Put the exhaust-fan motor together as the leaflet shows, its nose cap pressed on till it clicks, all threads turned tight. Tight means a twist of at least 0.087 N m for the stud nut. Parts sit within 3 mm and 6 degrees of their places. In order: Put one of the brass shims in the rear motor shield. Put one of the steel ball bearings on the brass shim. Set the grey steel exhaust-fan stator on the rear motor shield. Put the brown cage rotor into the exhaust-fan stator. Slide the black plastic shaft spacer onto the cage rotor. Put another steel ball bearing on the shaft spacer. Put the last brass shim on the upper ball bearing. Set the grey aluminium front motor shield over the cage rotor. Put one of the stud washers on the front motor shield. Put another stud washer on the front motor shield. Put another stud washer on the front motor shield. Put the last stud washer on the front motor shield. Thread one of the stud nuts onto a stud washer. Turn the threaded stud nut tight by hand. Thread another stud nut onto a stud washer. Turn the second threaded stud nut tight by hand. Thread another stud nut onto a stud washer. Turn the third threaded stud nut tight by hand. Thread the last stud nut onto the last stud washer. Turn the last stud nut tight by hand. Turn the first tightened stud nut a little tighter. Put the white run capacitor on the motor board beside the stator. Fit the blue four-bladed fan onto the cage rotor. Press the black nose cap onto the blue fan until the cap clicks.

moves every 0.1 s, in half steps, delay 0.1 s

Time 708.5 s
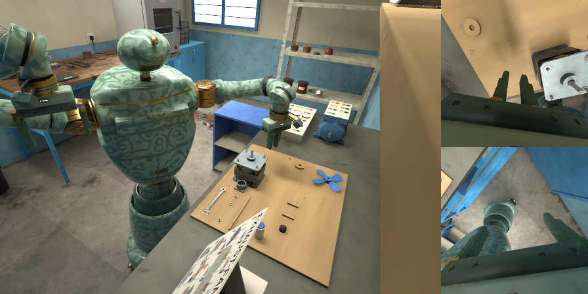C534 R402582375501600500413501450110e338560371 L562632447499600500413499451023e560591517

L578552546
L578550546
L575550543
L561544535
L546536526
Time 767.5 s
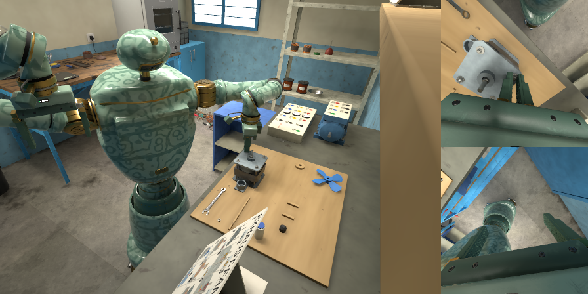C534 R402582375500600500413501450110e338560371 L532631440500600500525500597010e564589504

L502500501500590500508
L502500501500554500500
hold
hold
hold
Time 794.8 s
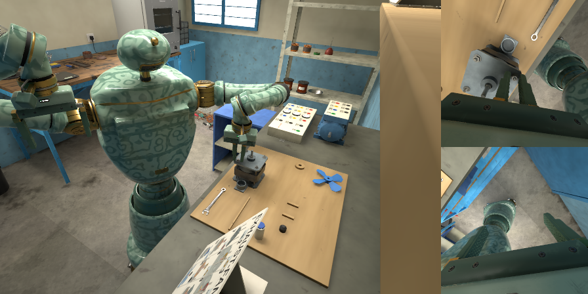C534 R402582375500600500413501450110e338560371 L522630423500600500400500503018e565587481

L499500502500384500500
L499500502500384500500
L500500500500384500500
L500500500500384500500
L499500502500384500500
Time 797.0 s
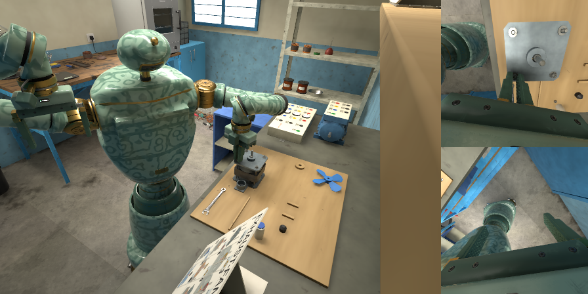C534 R402582375500600500413501450110e338560371 L522631424500600500543500410009e565595478

L500500500500616500500
L501500498498616499500
L501500498498616499500
L501500498498616499500
L501500498500616500500
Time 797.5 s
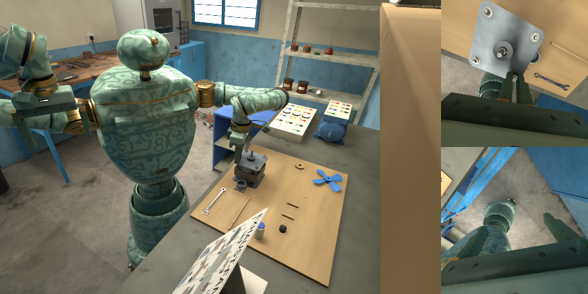C534 R402582375500600500413500450110e338560371 L522631424500600500438500421009e565590480

L501500498500616500500
L500500497498616499500
L500500497498616499500
L500500497498616499500
L500500497499616502500
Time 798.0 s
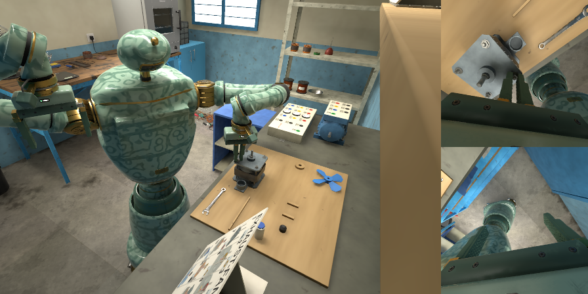C534 R403582375500600500413500450110e338560371 L522631424500600500402500520009e565585481

L500500497499616502500
L500500497500616500500
L498500499498618499500
L498500499499616502500
L498500499500616500500
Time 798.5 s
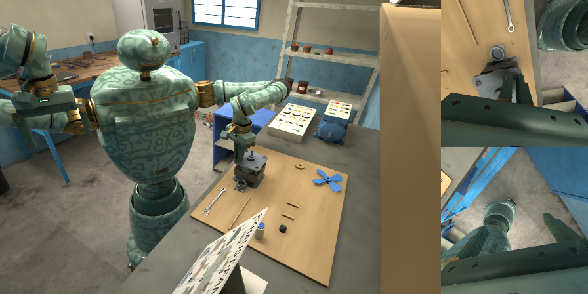C534 R403582375500600500413500450110e338560371 L522631424500600500465500594009e565582482

L498500499500616500500
L498500499500616500500
L498500499500614500500
L498500499500604500500
L500500500500588500508
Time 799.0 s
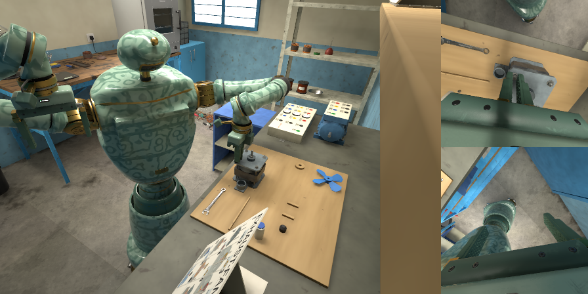C534 R402582375500600500413500450110e338560371 L522631424500600500573500568009e564579482

L499500502500552500500
L499500502500518500500
hold
hold
hold
L500498500500450500500e500498500
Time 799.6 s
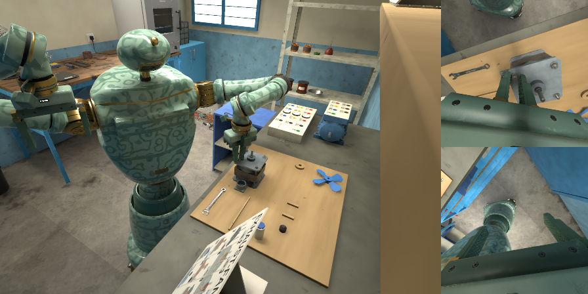C534 R402582375500600500413501450110e338560371 L522631424500600500587500549017e564579482

L500498500500400500500
L499500502500384500500
L499500502500384500500
L500500500500384500500
L500498500499384502500
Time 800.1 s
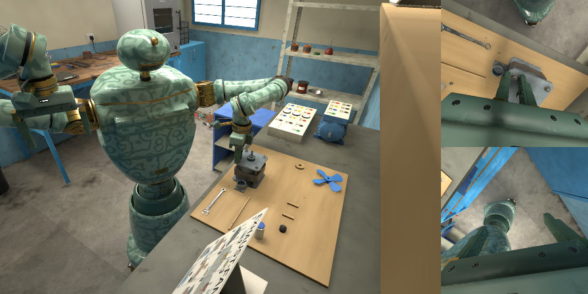C534 R402582375500600500413501450110e338560371 L522631424500600500513500599017e564581481

L499498502498384499500
L499500502498384499500
L500500500500384500500
L500500500500384500500e501506498
L499500502500384500500
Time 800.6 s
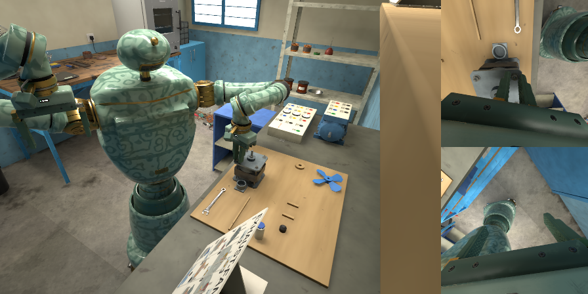C534 R402582375500600500413501450110e338560371 L522631424500600500417500556017e565584481

L497498500500384500500
L500498500500382500500
L500500500498382499500
L499500502500384500500
L499500502500384500500
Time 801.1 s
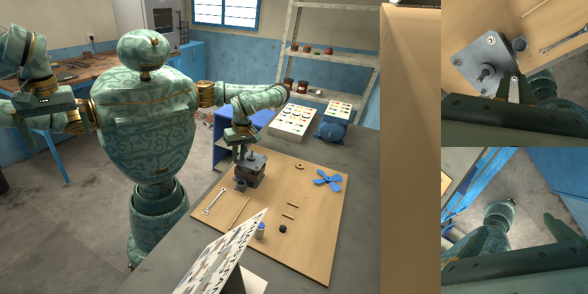C534 R402582375500600500413501450110e338560371 L522631424500600500419500441017e565589480

L500500500500384500500
L500500500500384500500
L500500500500384500500
L499500502500382500500
L499500502500382500500
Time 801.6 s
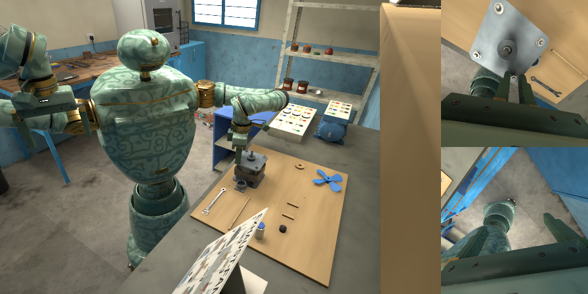C534 R402582375500600500413501450110e338560371 L522631424500600500507500400017e565594479

L499498502500386500500
L499498502500396500500
L499500502500412500490
L500500500500448500500
L500500500
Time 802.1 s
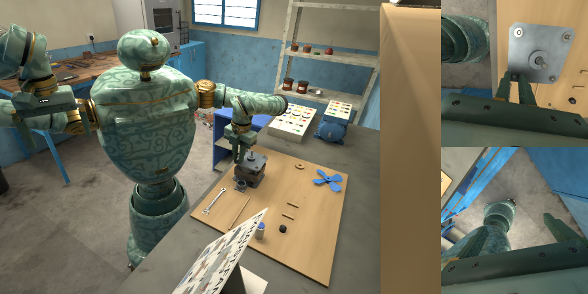C534 R402582375500600500413501450110e338560371 L522631424500600499585500447010e565599477

L500500500500498500500
hold
hold
L500500500500550500500
L500500500500600500500
L500500500500616500500
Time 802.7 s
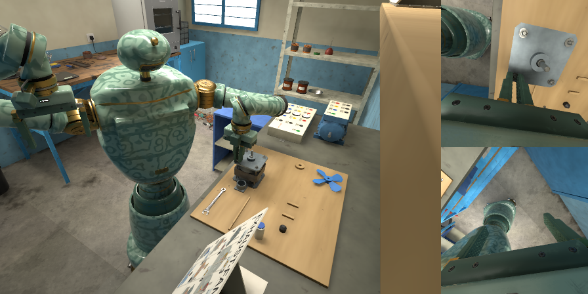C534 R402582375500600500413501450110e338560371 L522631424500600500571500429010e565597478

L500500500500618500500
L500500500498616499500
L501500498498616499500
L501500498498616499500
L501500498498616499500
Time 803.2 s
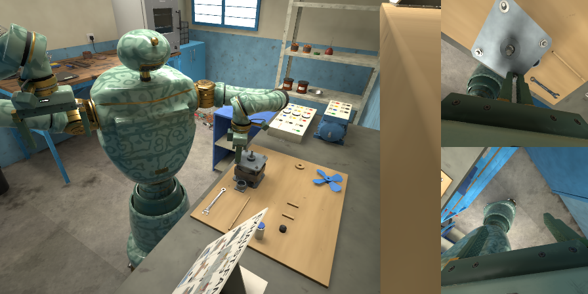C534 R402582375500600500413500450110e338560371 L522631424500600500468500405010e565591480

L501500498498616499500
L501500498498616499500
L501500498498616499500
L500500497500616500500
L500500497500616500500
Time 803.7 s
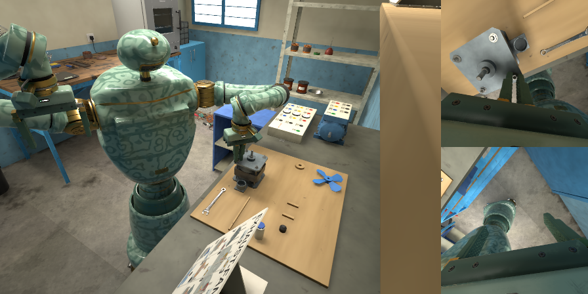C534 R402582375500600500413500450110e338560371 L522631424500600500401500487010e565586481

L500500497498618499500
L500500497498618499500
L500500497500616500500
L498500499499616502500
L498500499499618502500
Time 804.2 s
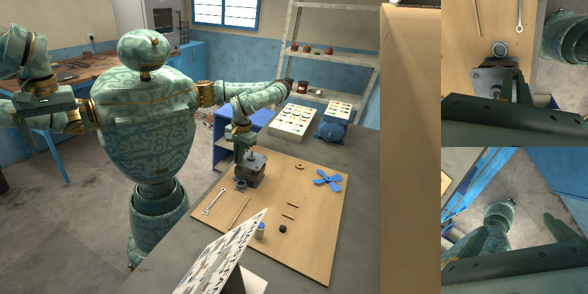C534 R403582375500600500413500450110e338560371 L522631424500600500444500583010e565583481

L498500499500616500500
L498500499500616500500
L498500499500616500500
L498500499500616500500e497484500
L497500500500606500500
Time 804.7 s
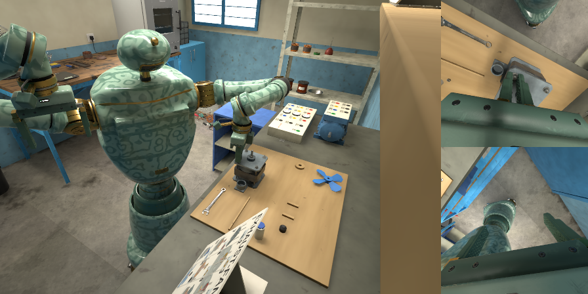C534 R402582375500600500413500450110e338560371 L522631424500600500550500587010e564579482

L499500502500588500508
L499500502500552500500
L499500502500518500500
hold
L500498500
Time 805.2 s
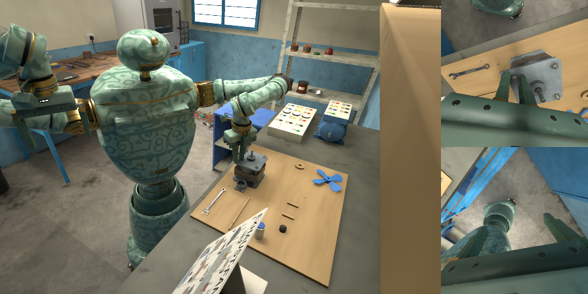C534 R402582375500600500413501450110e338560371 L522631424500600500587500549018e564578482

hold
hold
L500500500500450500500
L499500502500400500500
L499500502500384500500
L500500500500384500500
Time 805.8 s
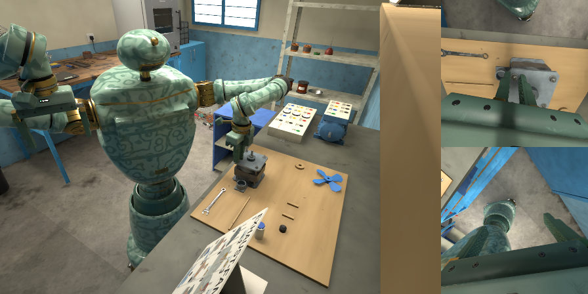C534 R402582375500600500413501450110e338560371 L522631424500600500544500590018e564580482

L500500500500384500500e501506498
L499500502500384500500
L499498502498384499500
L499498502498384499500
L500500500499384502500
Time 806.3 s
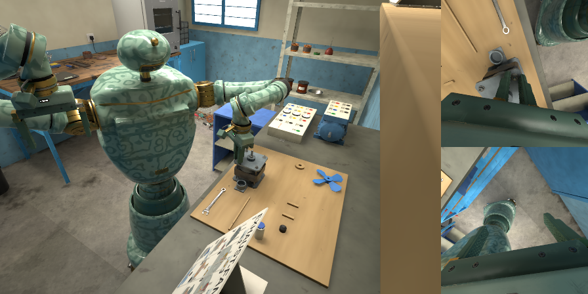C534 R402582375500600500413501450110e338560371 L522631424500600500440500580018e565583481

L500500500499384502500
L500500500500384500500
L499500502500384500500
L499500502500384500500
L499498502500384500500
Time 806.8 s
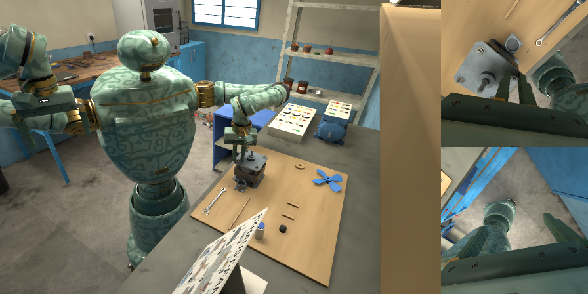C534 R402582375500600500413501450110e338560371 L522631424500600500402500481018e565587481

L500498500500384500500
L500500500500384500500
L500500500500384500500e498512493
L499500502500384500500
L499500502500382500500
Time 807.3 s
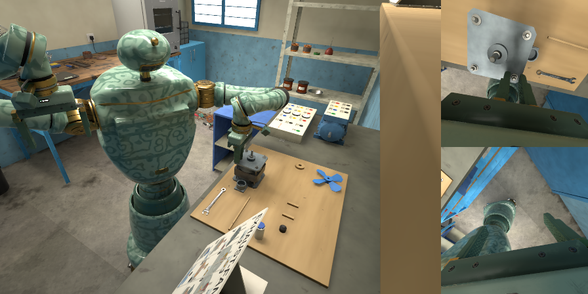C534 R402582375500600500413501450110e338560371 L522631424500600499484499401018e565592480

L499500502500384500500
L500498500500384500500
L500498500500386500500
L499500502500396500500
L497500500500410500490
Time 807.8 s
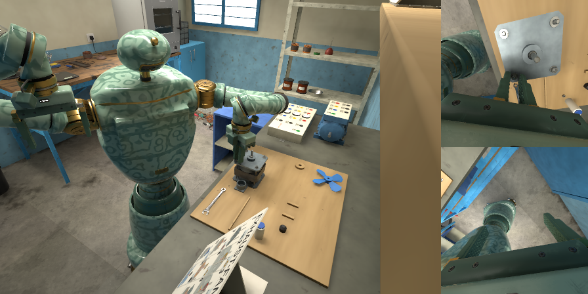C534 R402582375500600500413501450110e338560371 L522631424500600499572499431018e565597478

L498500499500448500500
hold
L502500501500498500500
L502500501500500500497
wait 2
L500500500500550500500
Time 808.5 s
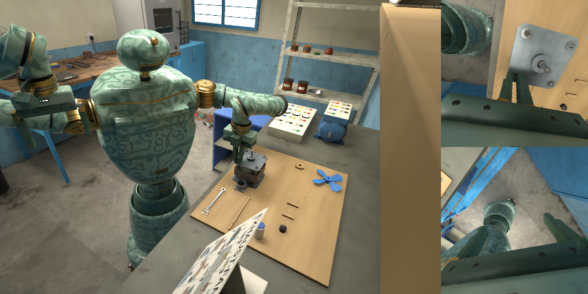C534 R402582375500600500413501450110e338560371 L522631424500600500586500450009e565599477

L500500500500600500500
L502500501500616500500
L502500501500618500500
L503500500498616499500
L503500500498616499500
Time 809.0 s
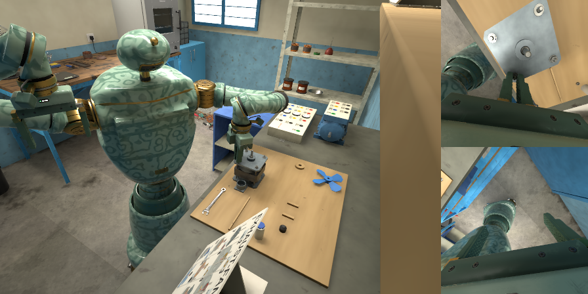C534 R402582375500600500413501450110e338560371 L522631424499600500512500401009e565593479

L503500500500618497500
L501500498500616497500
L502500497498616499500
L502500497498618499500
L502500497498618499500
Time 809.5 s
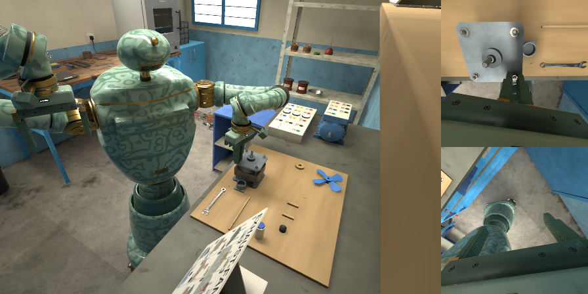C534 R402582375500600500413500450110e338560371 L522631424500600500416500445009e565588480

L501500496500618500500
L501500496500616500500
L500500497497616500500
L500500497497618500500
L500500497500618500500
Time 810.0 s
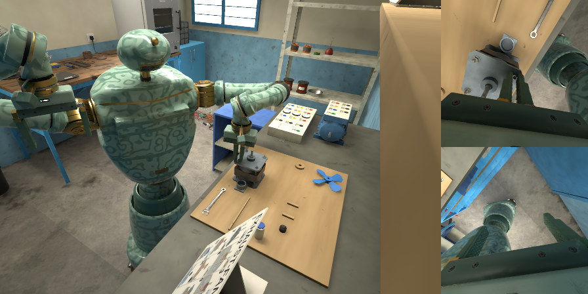C534 R403582375500600500413500450110e338560371 L522631424500600500420500560009e565584481

L498500496500618500500
L497500498499616502500
L498500499499618502500
L498500499500618500500
L498500499500618500500
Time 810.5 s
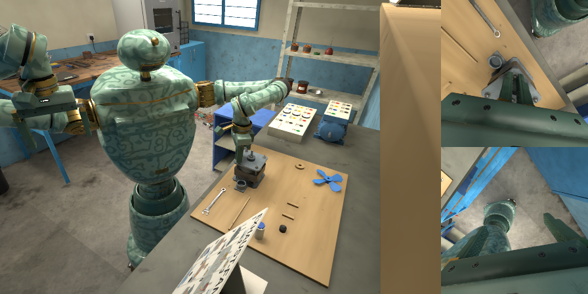C534 R403582375500600500413500450110e338560371 L522631424500600500508500600009e564581482

L497500500500614500500e499482504
L497500500500604500500
L497500500500588500508
L499500502500552500500
L499500502500518500500
